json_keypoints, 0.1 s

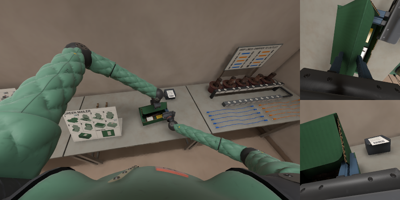R 727 -150 117, 97 25 -3, 25 -97 -4, 2. L 683 -42 196, 21 7 -98, -93 -30 -22, 36. Base. Head 0 50. Camera 141 -4 938, 64 0 -77, 0 -100 0
{"right": {"points": [610.7, -180.7, 121.2, 724.1, -139.8, 117.9, 729.6, -161.1, 117.0]}, "left": {"points": [658.0, -50.4, 312.9, 656.6, -50.5, 189.7, 708.8, -33.7, 201.9]}, "base": [0.0, 0.0, 0.000], "head": [0.004, 0.871]}

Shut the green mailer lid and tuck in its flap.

{"right": {"points": [608.2, -181.7, 124.7, 719.3, -133.0, 120.6, 728.6, -167.8, 119.1]}, "left": {"points": [658.6, -48.9, 307.6, 657.2, -48.9, 184.5, 708.4, -32.3, 196.3]}, "base": [-0.1, 0.1, 0.000], "head": [0.005, 0.871]}
